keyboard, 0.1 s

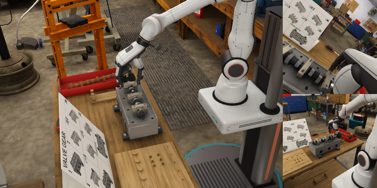R -97 798 1283, 0 100 0, -97 0 -25, 39, tips 22 25 177, 22 106 178, 9 64 89, -15 61 79, -31 59 72. Base. Camera 958, -3 56 83, 100 5 0

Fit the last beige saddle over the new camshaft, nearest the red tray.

> f1 x15
